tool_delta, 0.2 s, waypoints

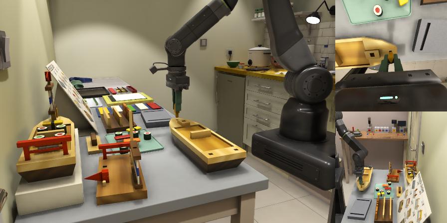R 29 233 979, -1 100 0, -33 0 94, 14. Base. Camera 337, -1 25 97, 100 3 0

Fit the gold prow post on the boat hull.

R498498509500500500486 B500500500
